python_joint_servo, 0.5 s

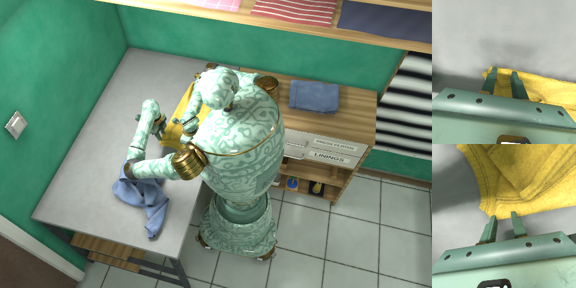R joints 88 2 -100 117 -145 107 63, 301 54 28, 7 3 -100, 35 -94 -1, 30. L joints 61 26 -58 106 116 -140 -40, 451 110 28, -7 -3 -100, 35 -94 0, 30. Torso joints 257. Base. Camera -455 635 1501, 38 -38 -84, -74 -68 -2
right.servo_j([1.528, 0.026, -1.738, 2.046, -2.530, 1.859, 1.102])
right.gripper.move(0.030)
left.servo_j([1.063, 0.454, -1.010, 1.854, 2.018, -2.440, -0.696])
left.gripper.move(0.030)
torso.move(0.257)
base.move(0.000, 0.000, 0.000)

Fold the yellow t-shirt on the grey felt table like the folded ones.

right.servo_j([1.513, 0.032, -1.756, 2.044, -2.547, 1.844, 1.108])
left.servo_j([1.035, 0.448, -0.999, 1.843, 1.978, -2.430, -0.725])
